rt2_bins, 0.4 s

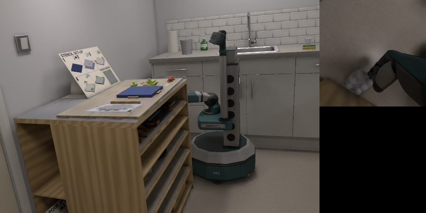R 500 217 90, 9 61 -79, -8 -79 -61, 0, tips 21 44 80, 17 46 124, 6 44 75. Base. Camera -270 2195 1227, 32 -91 -28, -95 -30 -9

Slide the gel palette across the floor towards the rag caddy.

0 127 128 128 136 105 141 255 128 128 128 128 130 129 128 128 128 128 128 128
